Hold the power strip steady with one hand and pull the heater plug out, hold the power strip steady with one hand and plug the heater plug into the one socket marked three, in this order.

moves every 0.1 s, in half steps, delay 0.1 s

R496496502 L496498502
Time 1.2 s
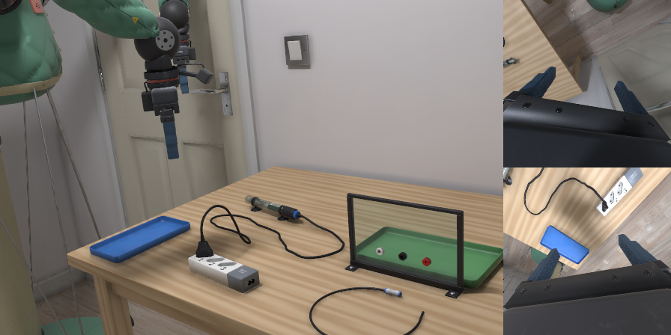C516 R454564527500600500514500401110e362430487 L446553672500600500486500599110e431390737

L498498499
L501502484498498499500
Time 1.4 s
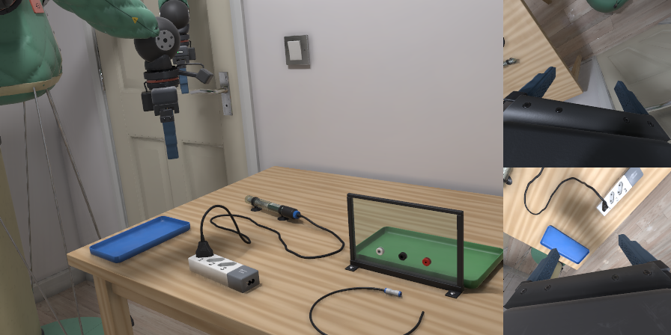C516 R454564527500600500514500401110e362430487 L446553672500600500486500599110e431390737

L505506463496496499500e522534488
L508510436494492501500e531550482
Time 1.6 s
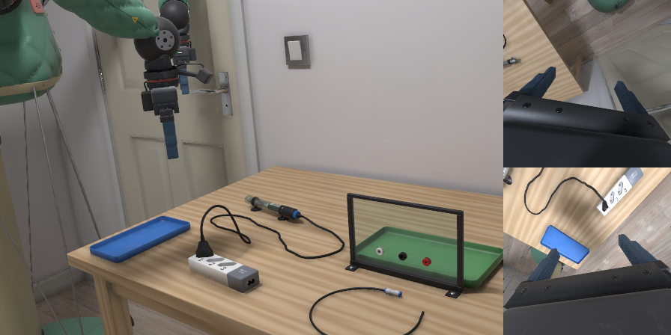C516 R454564527500600500514500401110e362430487 L447553670500600499485501599110e432390736

L510514411493488500500e537562472
L511518391490486501500e541572462
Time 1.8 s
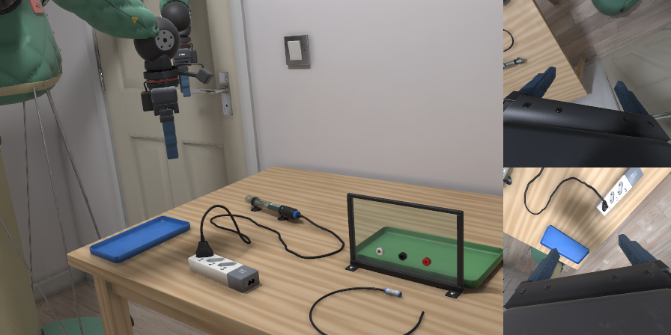C516 R454564527500600500514500401110e362430487 L448555661499600497481503598110e434394734

R497496501 L507518371489484502500e543582456
L502514354485480505500e543592452
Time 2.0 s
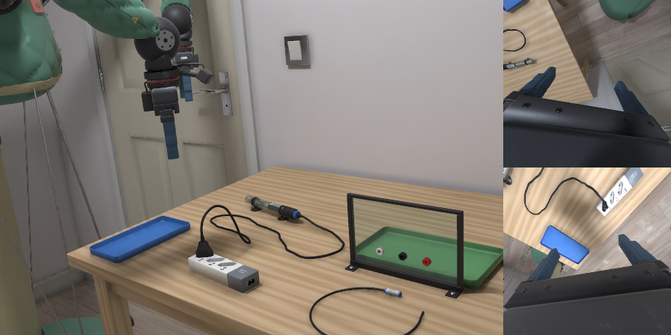C516 R454564527500600500514500401110e362430487 L450557649499600494476506597110e437400730

L496510345484478506500e540596450
L490504346484478506500e535598446
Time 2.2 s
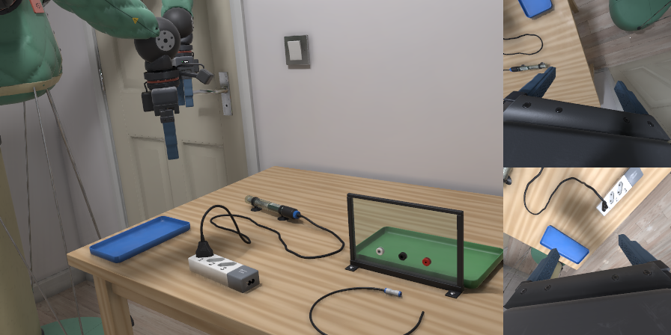C516 R454564527500600500514500401110e362430487 L450559632497599488468510594110e441408725

L486500350483476508500e529596448
L482494355482476510500e525596450
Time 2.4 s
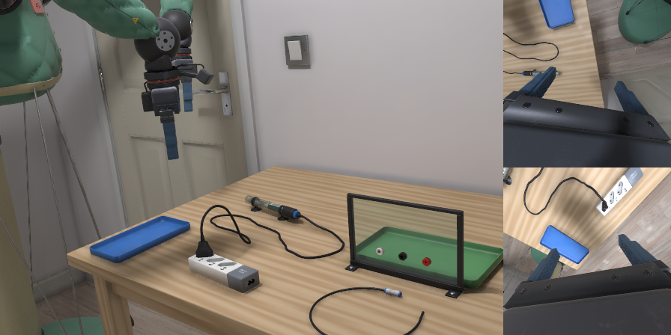C516 R454564527500600500514500401110e362430487 L449560615495598483460514590110e444417719

R498496503 L482488374483478511500e519588455
L483486394486480510500e515578459
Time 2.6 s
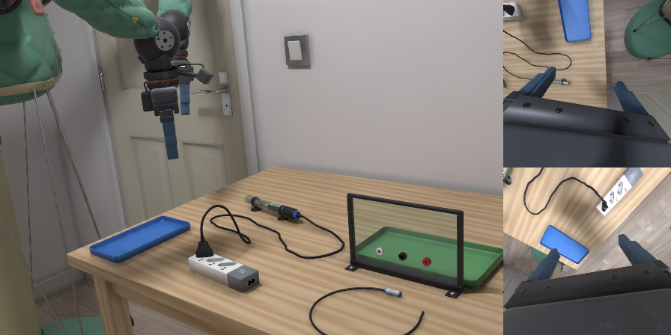C516 R454564527500600500514500401110e362429487 L447559600493597477451517586110e447425714

L485486416490484508500e511570464
L487488439491488506500
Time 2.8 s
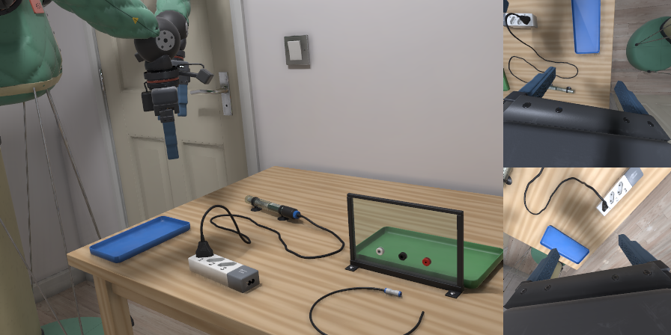C516 R454564527500600500514500401110e362430487 L446558588491596472444518581110e448431710

L491492466495494504500
hold
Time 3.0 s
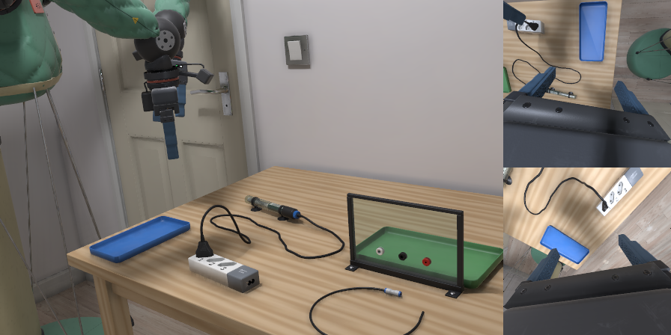C516 R454564527500600500514500401110e362430487 L445557583490595470441519578110e448436707

L497496501
L498496503498500499500
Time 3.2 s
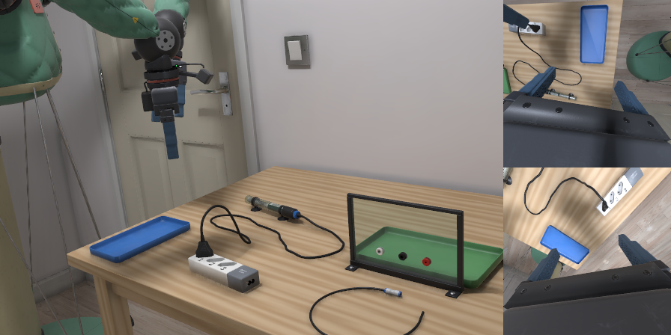C516 R454564527500600500514500401110e362430487 L444557582490595470441519578110e448436706

hold
R497498501500500500460 L498498499500498500460
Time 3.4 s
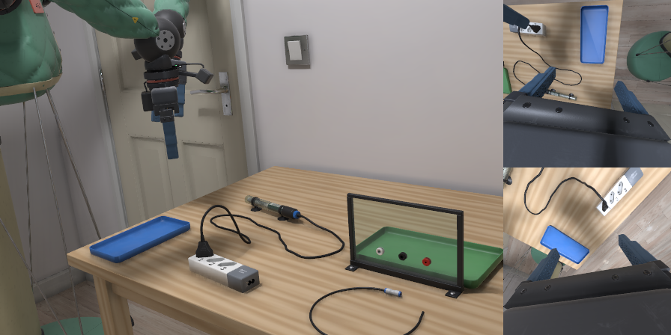C516 R454564527500600500514500401110e362430487 L444557582490595469441519578110e448436706

R504502493501506503500 L500506486496494502500e509550497
R511508483501512506500 L501516469492490505500e516584498
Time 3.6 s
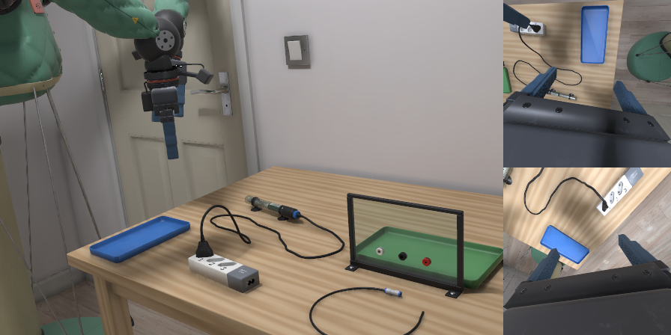C516 R454564527499600500513500401102e362430487 L445557581490594469440519578095e448436706

R518516476503518509500 L504530450490484505500e516612494
R523520468504522512500 L506536435487478506500e512632489
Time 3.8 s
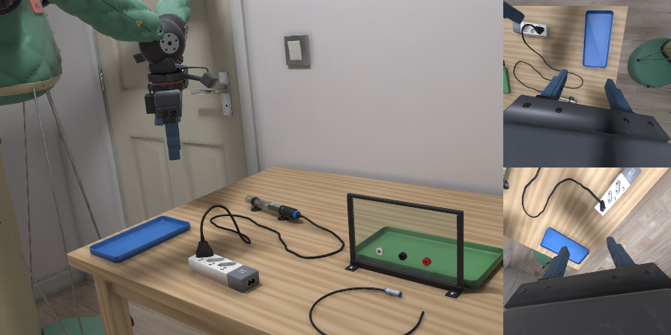C516 R456566524497600501508502400070e363433487 L445560577489593465436520574070e450443707

R527524463505526515500 L507542426485476509500e505636477
R530526457505530515500 L510548423482472510500e495630471
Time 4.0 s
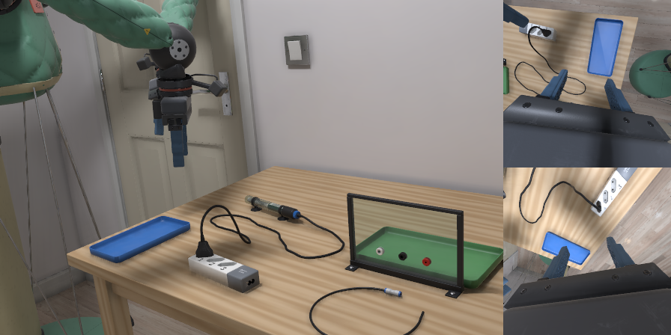C516 R459568520492600504499504400070e363439485 L446564569490591460429522567070e451455706

R531526456505530515500 L510546430482470510500e490624472
R530524457505530515500 L508546443482470510500e487624484
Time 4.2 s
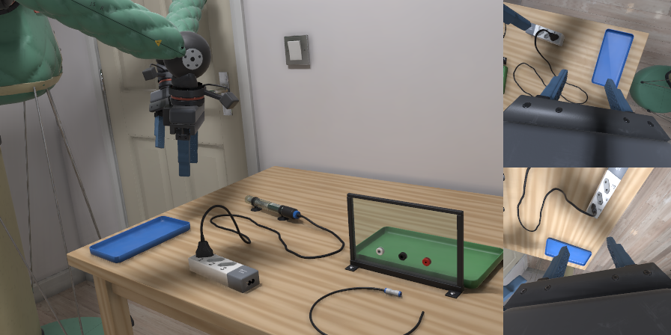C516 R463572515486599507487505401070e364448484 L448570561491588453422523558070e451468704

R530526457505532518500 L512546460480470509500e485620497
R530526457504530517500 L513542473480470509500e484596495
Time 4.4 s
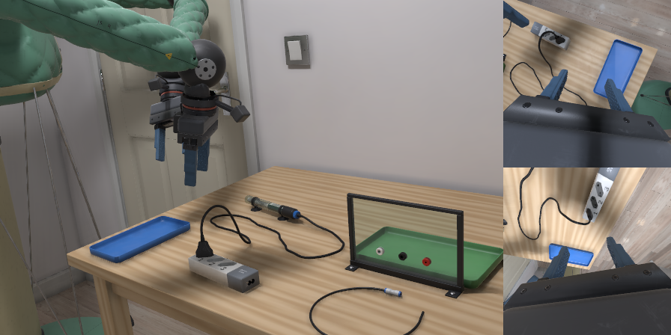C516 R467575510481598511475507403070e364461483 L449576555493584447415523547070e450480703

R531528460505530515500 L515542484482470510500e485578497
R532526459505530515500 L515540491482472510500e482586505
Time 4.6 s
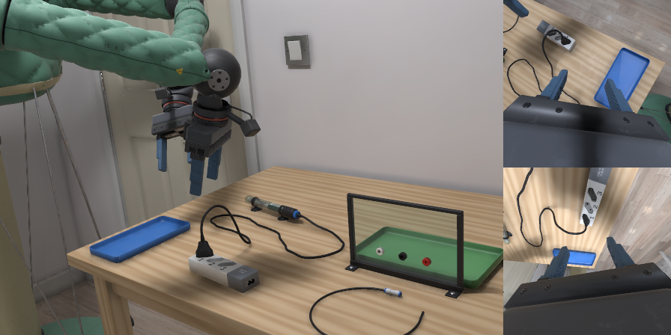C516 R470578505477596516464507407070e364477483 L451580552496580440409522536070e449489704

R532526459504530517500 L517540496482472510500e477602516
R534526458504530517500 L517542499482470510500e474602514
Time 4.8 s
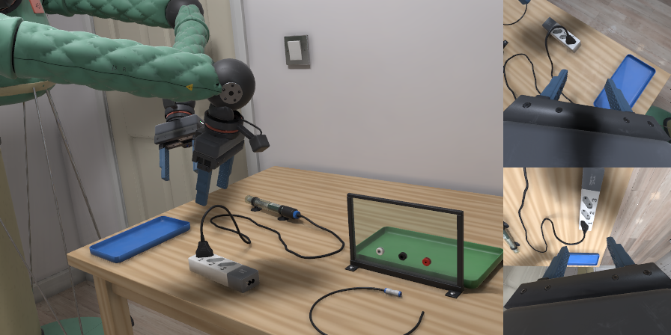C516 R474582500473594521453506412070e365490485 L453585551499576435405521525070e448496705

R535528461505530518500 L516542498482470510500
R533528460504530517500 L517538496482470510500
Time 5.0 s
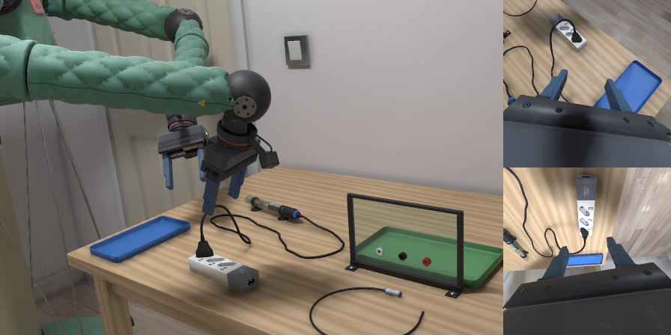C516 R478585496469591527442505418070e369501489 L456590551504572431402518513070e446507709

R530544465503528514500 L518540498482470510500
R523562472502524511500 L517540496482472510500
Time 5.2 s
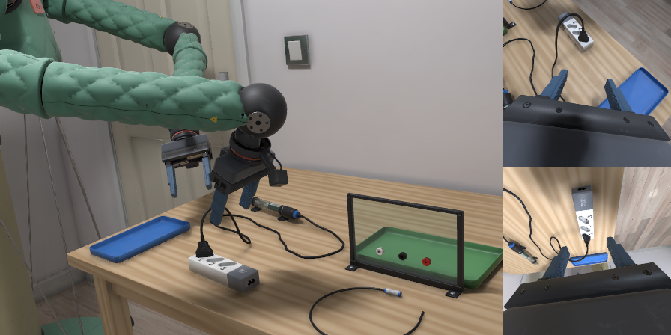C516 R482589491467589533433502426070e375510493 L458595550509567427401514501070e443517711

R510568488500514507500 L516540498482472510500
R500564500 L517540499482470510500
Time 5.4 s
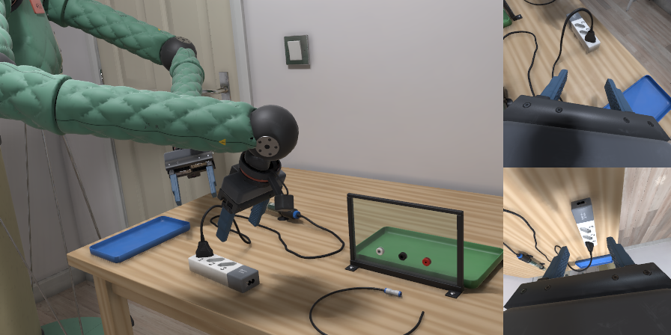C516 R484597488466587537427501432070e381517498 L460600550514563424401510490070e438528713

R495548504498500499500 L513532499483474508500
R495534504 L511528502487478506500e446570484
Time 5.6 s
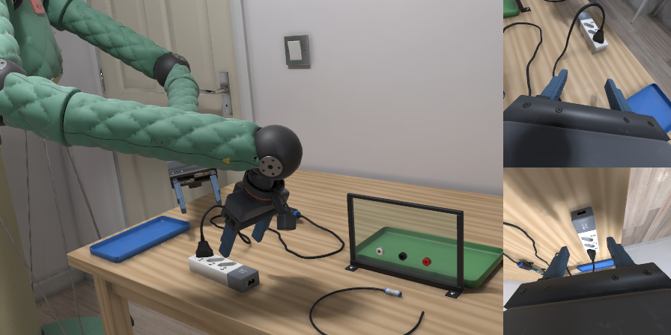C516 R484604489465586537427500432070e383521500 L462604549520559422402505478070e431540714

R496516502 L509520501491484503500
L506512499493488503500
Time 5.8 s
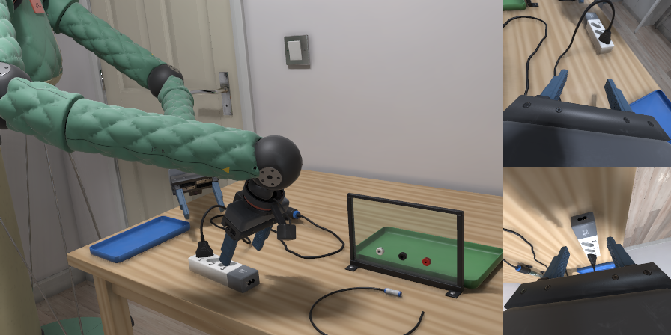C516 R484607489466586537427500432070e384523502 L464607549525556421404502471070e425549715

L502506501
hold
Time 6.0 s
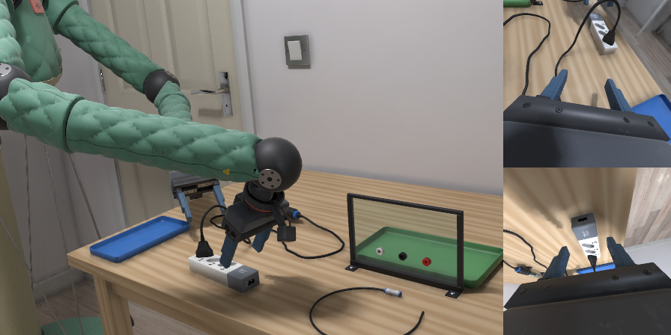C516 R484608489466587537427500432070e384523502 L465609549527555421405500468070e421553714

hold
hold
hold
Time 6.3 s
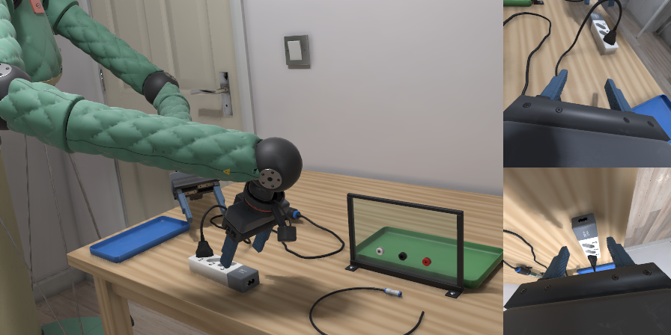C516 R484608489466587536427500432070e384523502 L465609549527555421405500468070e420554714

hold
R493492503 L494494501
L492494502
R494492501 L493494503
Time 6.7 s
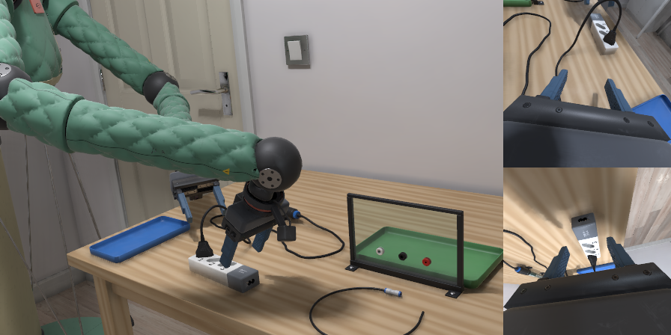C516 R484607489466587536427500432070e384523502 L465609549527555421405500468070e420554714

hold
hold
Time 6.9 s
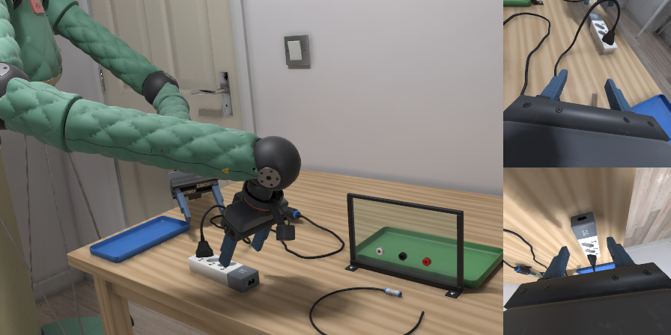C516 R484607489466587536427500432070e384523502 L464608549527555421405500468070e420554715

R496496502
R496502502500500500491
